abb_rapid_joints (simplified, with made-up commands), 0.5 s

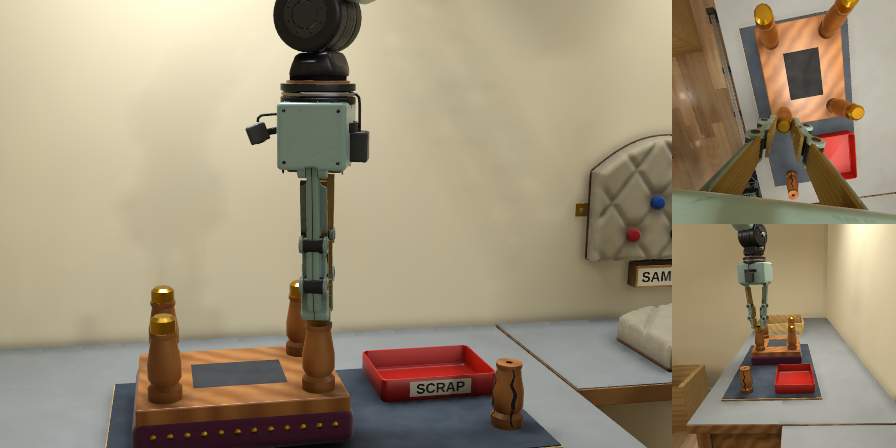R joints 30 40 98 0 42 167, 729 -396 991, 0 0 -100, -29 -96 0, 29. Torso joints 149. Base. Camera 896 626 1268, -18 -97 -18, -98 18 1
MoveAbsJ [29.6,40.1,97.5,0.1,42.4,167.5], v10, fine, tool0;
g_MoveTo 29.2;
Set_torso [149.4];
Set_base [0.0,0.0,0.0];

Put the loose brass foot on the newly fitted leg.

MoveAbsJ [29.6,40.0,97.7,0.2,42.3,148.8], v10, fine, tool0;
g_MoveTo 42.5;
